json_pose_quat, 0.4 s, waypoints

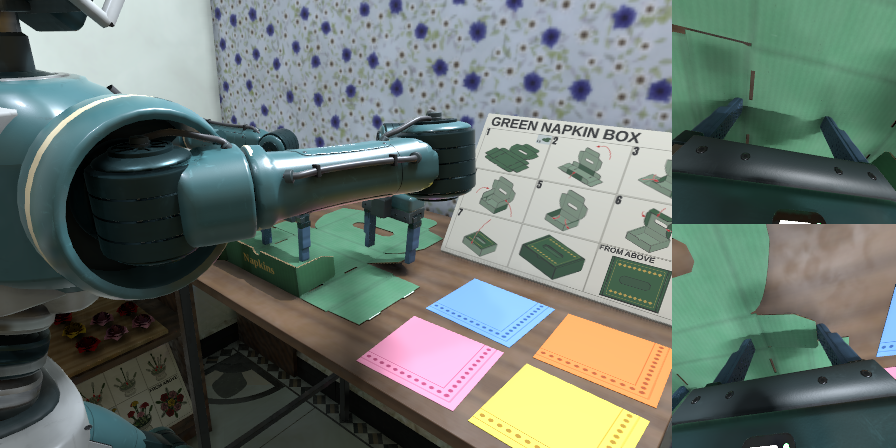R 549 -116 38, 0 4 -100, -1 -100 -4, 87. L 453 81 15, 1 0 -100, -2 -100 0, 110. Base. Camera -129 -625 421, 67 64 -37, 69 -73 -1
{"right": {"position": [0.549, -0.116, 0.038], "rotation": [0.022, -1.000, 0.005, 0.002], "gripper": 0.087}, "left": {"position": [0.453, 0.081, 0.015], "rotation": [0.001, -1.000, 0.011, -0.004], "gripper": 0.110}, "base": [0.000, 0.000, 0.000]}

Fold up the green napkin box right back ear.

{"right": {"position": [0.552, -0.091, 0.072], "rotation": [0.056, -0.998, 0.004, 0.001], "gripper": 0.075}, "left": {"position": [0.454, 0.084, -0.001], "rotation": [0.017, -1.000, 0.007, -0.002]}}
